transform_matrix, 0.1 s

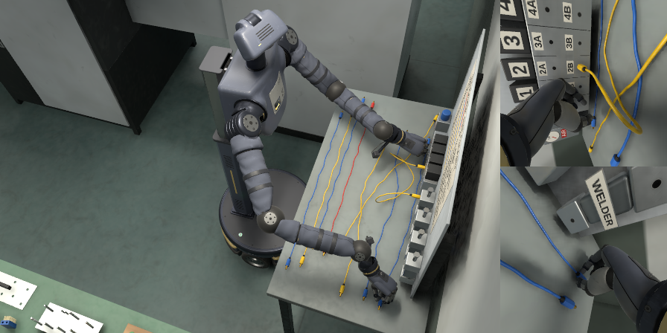R 652 -541 15, 0 -42 -91, 100 -3 1, 1, tips 15 36 124, 16 59 125, 6 43 71, -10 40 63, -21 40 57. L 674 114 46, 33 63 -70, -89 46 0, 11, tips 15 -29 124, 15 -66 126, 6 -43 74, -10 -40 66, -21 -39 60. Base. Camera 582 -1163 1689, -27 50 -82, 94 34 -11
right matrix: 0.028 1.000 -0.004 0.652 0.907 -0.027 -0.421 -0.541 -0.421 0.008 -0.907 0.015; gripper: 0.001; thumb: 0.015 0.036 0.124; index: 0.016 0.059 0.125; middle: 0.006 0.043 0.071; ring: -0.010 0.040 0.063; little: -0.021 0.040 0.057
left matrix: -0.327 -0.886 0.328 0.674 -0.622 0.463 0.631 0.114 -0.711 0.002 -0.703 0.046; gripper: 0.011; thumb: 0.015 -0.029 0.124; index: 0.015 -0.066 0.126; middle: 0.006 -0.043 0.074; ring: -0.010 -0.040 0.066; little: -0.021 -0.039 0.060
base: 0.000 0.000 0.000

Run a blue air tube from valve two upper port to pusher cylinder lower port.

right matrix: 0.026 1.000 -0.009 0.641 0.908 -0.028 -0.419 -0.540 -0.419 0.003 -0.908 0.014; gripper: 0.000; thumb: 0.016 0.045 0.121; index: 0.017 0.049 0.122; middle: 0.006 0.043 0.068; ring: -0.010 0.040 0.061; little: -0.021 0.040 0.055
left matrix: -0.328 -0.885 0.329 0.674 -0.621 0.465 0.631 0.114 -0.711 0.003 -0.703 0.046; index: 0.015 -0.066 0.125
